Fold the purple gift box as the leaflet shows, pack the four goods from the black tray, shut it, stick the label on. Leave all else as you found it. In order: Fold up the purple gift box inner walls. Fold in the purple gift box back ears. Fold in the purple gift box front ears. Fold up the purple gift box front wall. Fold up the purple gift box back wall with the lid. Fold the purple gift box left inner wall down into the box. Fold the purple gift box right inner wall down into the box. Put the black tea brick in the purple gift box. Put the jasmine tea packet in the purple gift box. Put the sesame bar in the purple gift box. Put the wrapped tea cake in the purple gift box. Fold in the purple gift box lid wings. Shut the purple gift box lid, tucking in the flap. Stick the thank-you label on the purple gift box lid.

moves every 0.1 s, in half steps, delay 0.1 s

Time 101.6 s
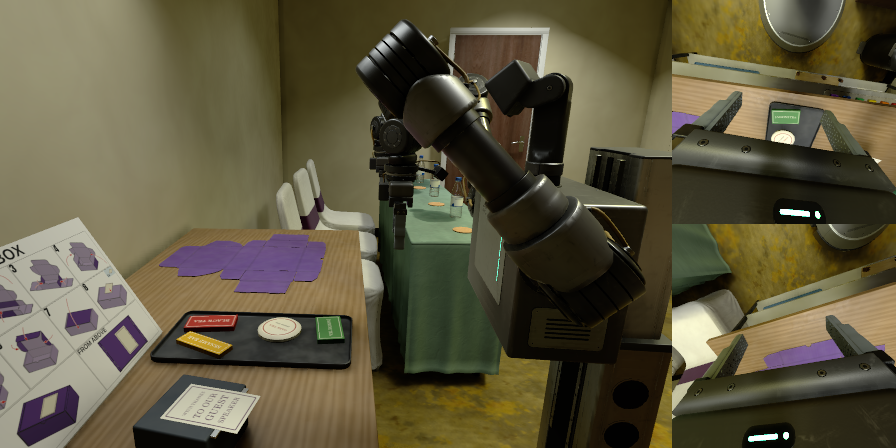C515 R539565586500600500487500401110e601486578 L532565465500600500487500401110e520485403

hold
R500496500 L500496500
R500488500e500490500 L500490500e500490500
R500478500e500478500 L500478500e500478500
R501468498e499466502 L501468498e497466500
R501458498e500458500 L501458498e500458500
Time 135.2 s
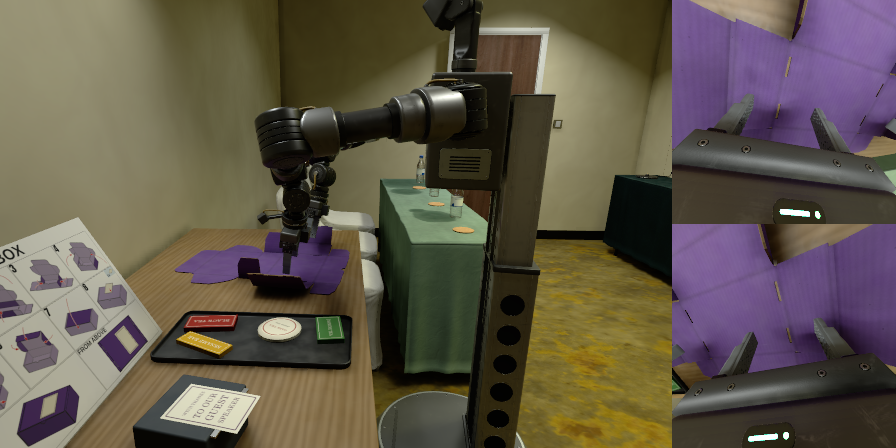C515 R481604593481597482519521596079e517518658 L470604530489597523517479596080e473511458

R595536515516496482500 L584536453479504487500
R570552517509498487500 L560550459488502493500
R541544512 L533544472
L511518488497500498500
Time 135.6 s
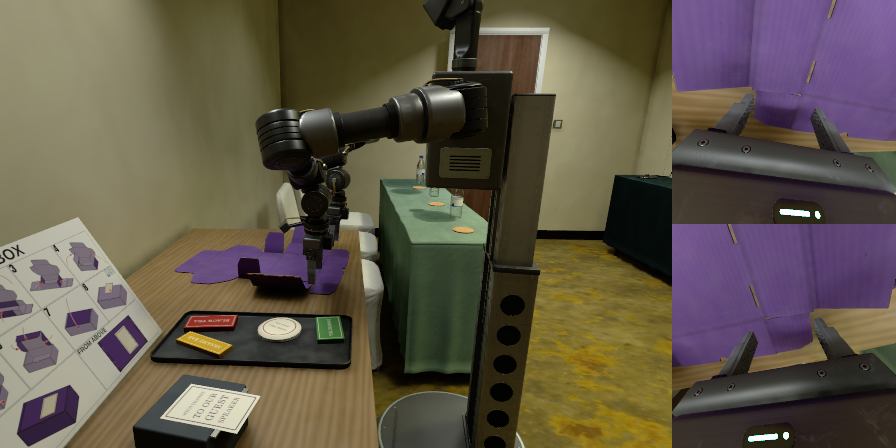C515 R500610596494600493518509598079e517521656 L487610521497600509518491598080e472514462

hold
hold
L502500501
hold
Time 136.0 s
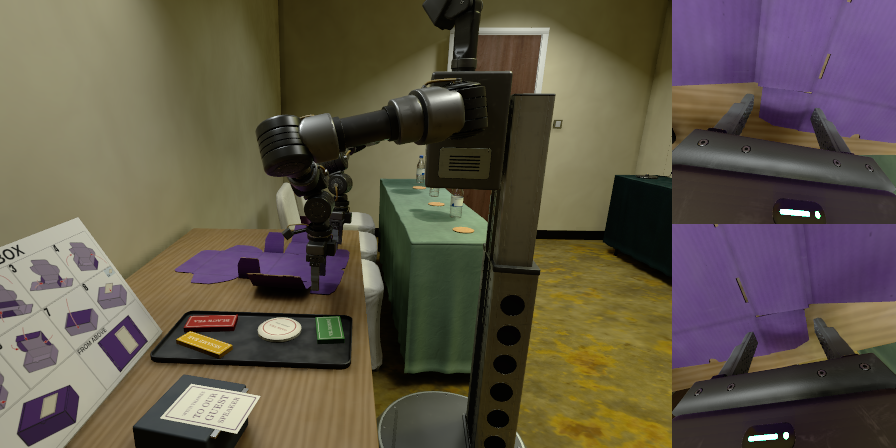C515 R502612596495600493518508598079e518523657 L488612519498600508518492598080e473515462

R498502499 L499502502
R497514498 L499514502
R495526494500498500500 L499526504502500501500
R496528492 L500528503
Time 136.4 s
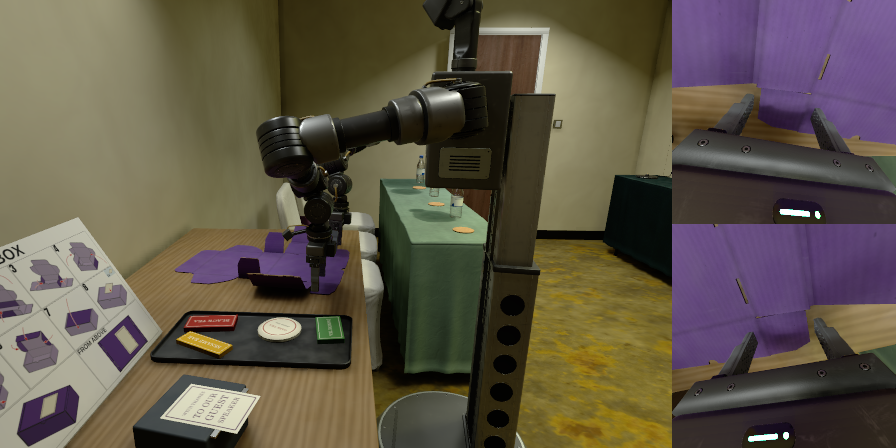C515 R502614596495600493518508598079e517523656 L488614519498600508518492598080e473516462

R496520492 L501520506
R497510488 L503510510
R499502484 L504502515
R497492483 L504494518
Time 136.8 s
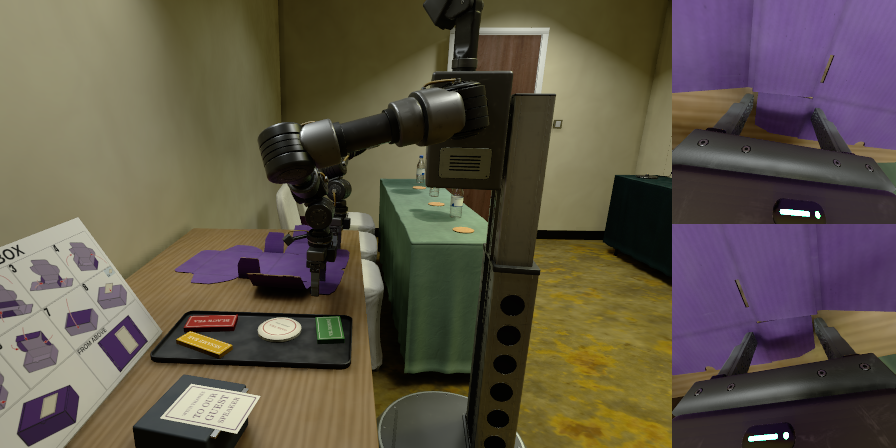C515 R501617594495600494518507598080e517526654 L488617520497600508518493598081e473519463

R497480490497500500500 L502482514
R498462486492500501500 L502462514508498499500
R497450480488500503500 L503450520513500499500
R497444470485500504500 L506444529517500497500
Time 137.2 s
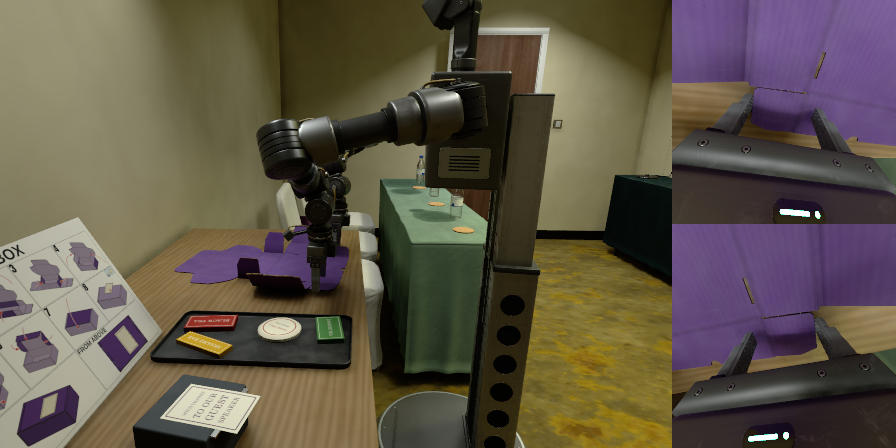C515 R501613593495600493518508598082e516524654 L488613522498600509517492598082e473517464

R495448469482500504500 L506448532518500496500
R497474488483500503500 L503472512515500496500e503486465
R502504514487500501500 L498502489512500497500e511504451
R506534529490500500500 L495534474511500498500e519526440
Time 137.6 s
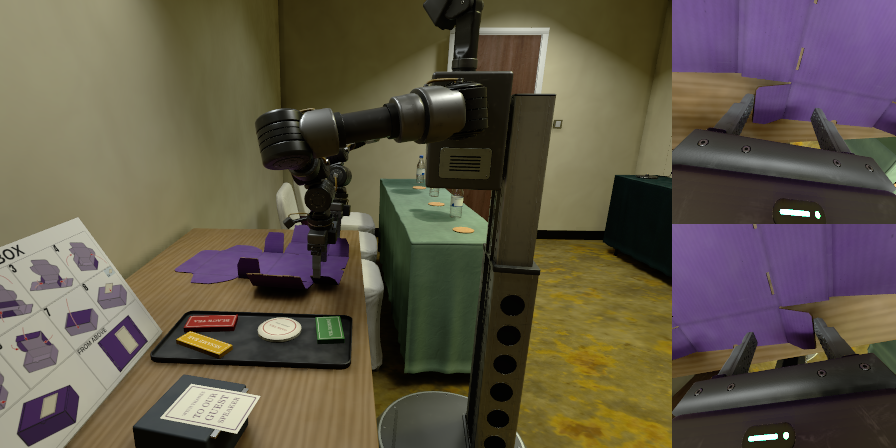C515 R500605590493598484517517597080e517520657 L489605524499598517518483597080e472512460

R504548525489500502500 L495550474511498498500
R503544512490500503500 L499544484508500499500
R500528503493500502500 L500528497507500500500
R497508490494500501500 L500508510506500499500
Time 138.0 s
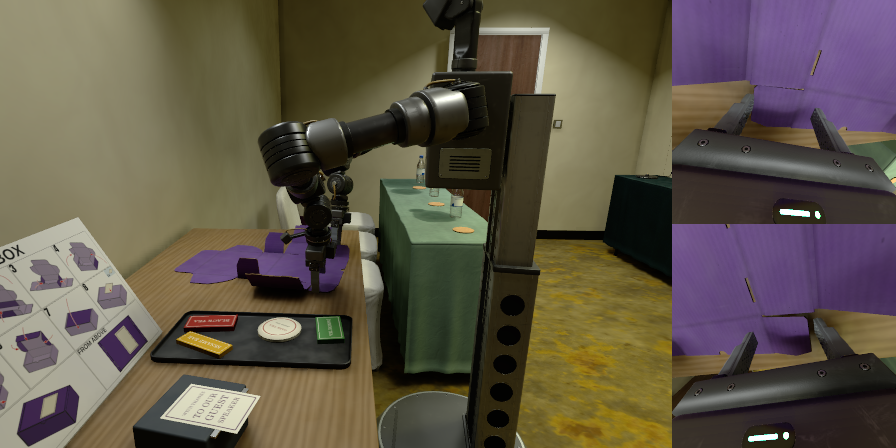C515 R501613594493597478517523596079e525526664 L488613520501597523517477596080e476518450

R496494485494500501500e497496498 L503496517506500499500
R497476478493500502500e494486501 L503476522508500499500
R496460475492500501500 L505460524510500500500
R496454468489500502500 L506454529511500498500
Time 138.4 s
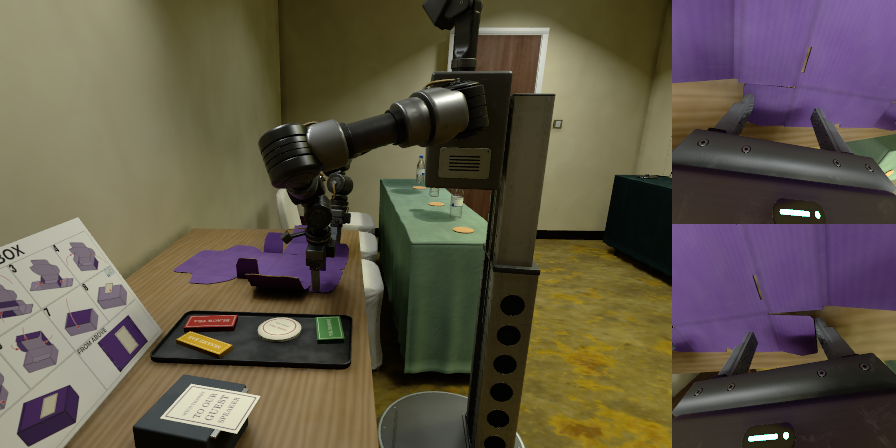C515 R500611591492596474517527595080e525526665 L488611524501596528517472595080e477519449

R494454461489502505472 L509456539510500500471
R492464460493506517500 L505464544512494511500
R491474461495510526460 L505474541513490522460
R490490463493508522460 L503490540515492521460
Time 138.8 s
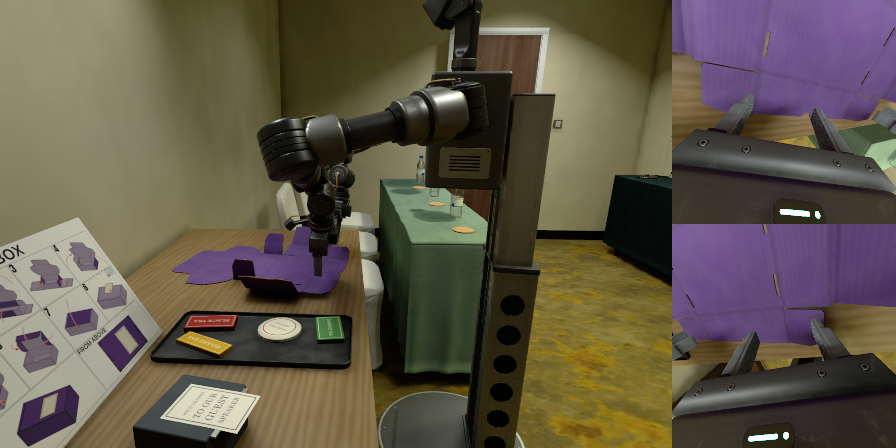C515 R499603584484594469517534593066e524524664 L489603531496594535516466593073e475516451

R490504460491504513469 L505504541513496509462
R486520455489500505500 L503520547512498501500
R487530451489500502500 L503530550511500498500
R489538455492500501500 L506538546508500499500e505540524
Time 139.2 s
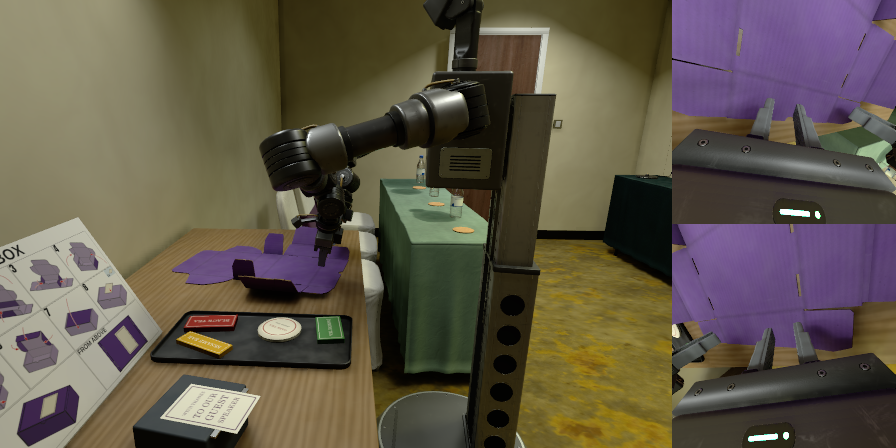C515 R497604575476590464516541590027e524529662 L490604540490590542516459590028e476521453

R493536465494500501527 L506536536506500499526
R501506498500500500500 L502504501500500500500
R508472536506500499500 L497470463494500501500
R517454562513500499500e498442536 L493454435488500503500
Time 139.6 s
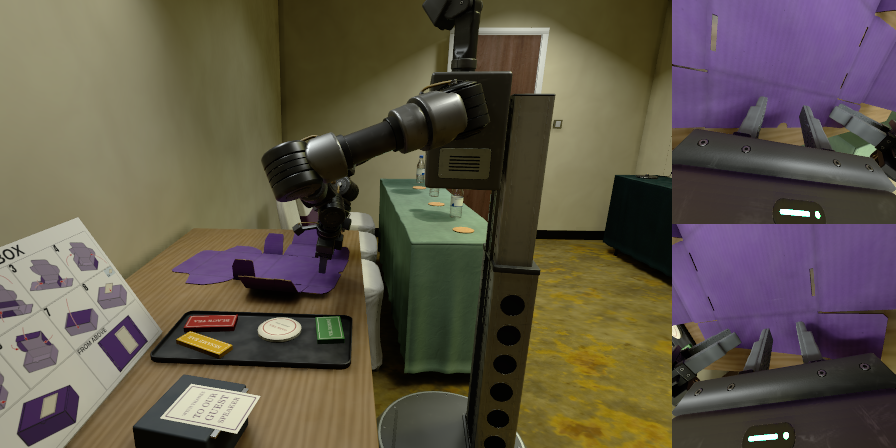C515 R495608572476589462516543589041e524535658 L491608543490589544516457589053e477527457

R520456567514500498540 L489462430485500504536
R514450548511504495535 L458476456489498502500
R506442522506508495500 L425488490494494498500
R500452507500520493500 L427498516498484493500
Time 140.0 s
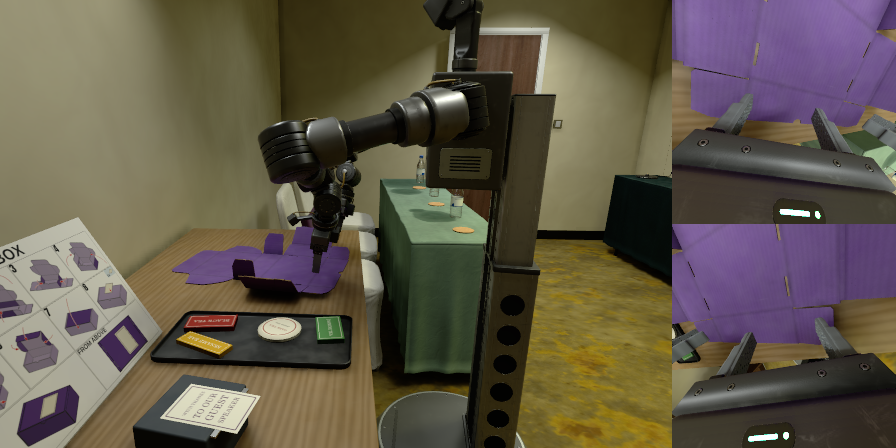C515 R499599582476592469518536592089e524524664 L485601533488592537516464592089e476517451

R502476504498530489500 L449502525497472490500
R505492506498536486500 L470502530495464489500e484488555
R507496508499538484500 L479502532494460491500
R504496508498538486500 L483504530494460488500
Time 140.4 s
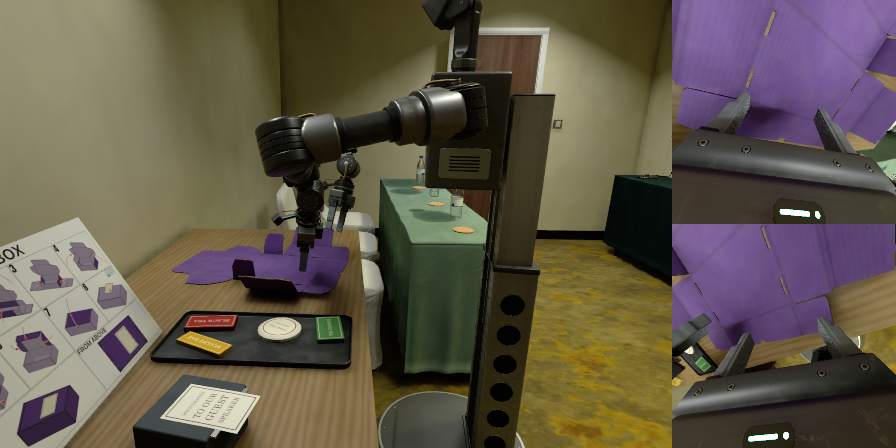C515 R499594583477594473539534586089e521518663 L476602538487594533495466594090e474515457

R504496508499538487500 L483504530495460489500
R504496505499538487500 L481504529495460489500
R505496506499538484500 L484504528495460489500
R505498506498538486500 L487504528495460489500
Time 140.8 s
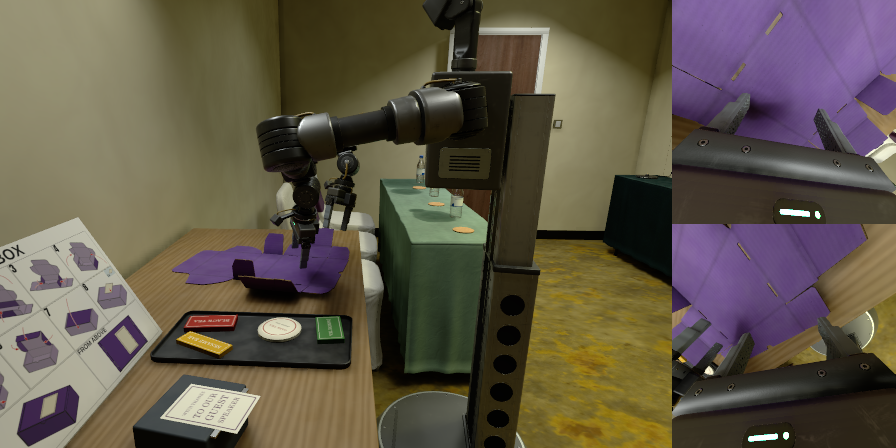C515 R500593585480595477563530572089e518516661 L472603544487596526467471590090e472515468

R505500506498538486500e489486487 L489504529495462489500
R505502506498538486500e486472485 L493506527495462489500
R505502506498538486500e487468488 L495508524495460489500
R506504505498538486500e490478490 L498508523495460489500
